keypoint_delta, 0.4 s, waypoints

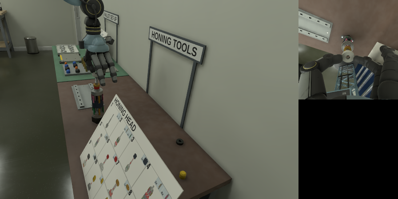R -217 319 789, 1 100 -1, 71 -2 -70, 29, tips 0 -28 158, 30 100 174, 0 24 160, -30 100 174. Camera 580, 4 48 88, 100 -9 0

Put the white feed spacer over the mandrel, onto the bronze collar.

R499509500510500489489500510t500503499i500500500m500497498r500500500
